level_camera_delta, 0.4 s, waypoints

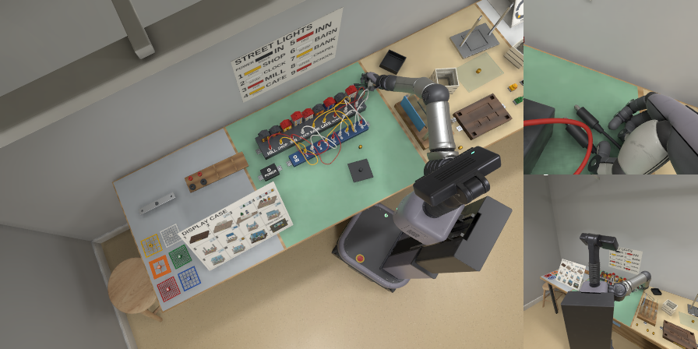R 333 1688 908, -45 89 -8, -18 0 98, 10, tips 14 24 89, 14 55 92, 6 36 62, -8 33 56. Base. Camera 1687, -9 96 27, 100 9 0

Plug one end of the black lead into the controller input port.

R501503500500500500494t500504502i500495500m500500500r500500499 B500500500
